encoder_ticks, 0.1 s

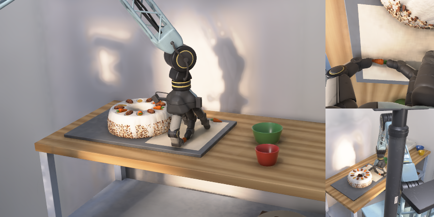R joints 15 56 -4 89 5 35 -45, 762 -216 15, 0 0 -100, 92 40 0, 35, tips 0 -32 158, 30 121 160, 0 27 160, -30 124 158. Torso joints 606. Base. Camera -303 -1434 669, 60 74 -32, 76 -64 -6
2215,2688,2007,3064,2109,2445,1541,35,0,-32,158,30,121,160,0,27,160,-30,124,158,606,0,0,2048

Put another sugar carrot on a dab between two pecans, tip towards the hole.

2216,2690,2008,3063,2110,2442,1540,31,0,-30,157,30,118,162,0,25,159,-30,116,164,605,0,0,2048
